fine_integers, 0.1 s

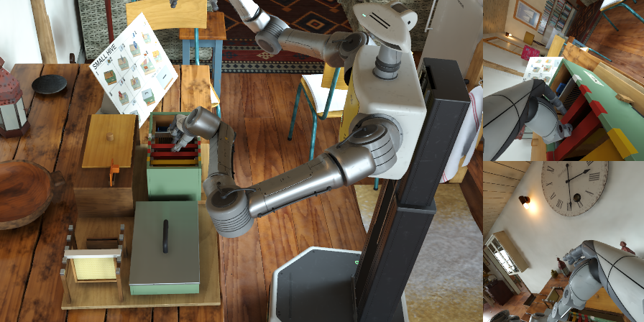R 604 -223 571, -15 92 -37, 96 23 18, 104, tips 9 -10 133, 25 112 135, 7 113 135, -11 113 131. L 644 -44 160, 47 4 -88, -19 98 -5, 11, tips 16 -32 134, 18 -70 136, 7 -49 68, -11 -46 60. Base. Camera 381 1365 1379, 2 -75 -67, -99 -9 6
60445,-22344,57088,-11971,-17253,-10197,10370,876,-998,13307,2489,11225,13492,652,11269,13534,-1138,11309,13134,64386,-4447,16030,-2705,26419,-80,1059,1561,-3247,13378,1759,-7000,13558,722,-4853,6770,-1114,-4635,6006,0,0,0

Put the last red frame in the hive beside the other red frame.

60439,-22317,57100,-11979,-17269,-10190,10370,877,-993,13308,2491,11221,13493,655,11266,13535,-1140,11305,13136,64577,-3795,19134,-2710,26413,-82,1668,1465,-2580,13393,1759,-6904,13560,719,-4804,6808,-1112,-4610,6046,-12,22,5
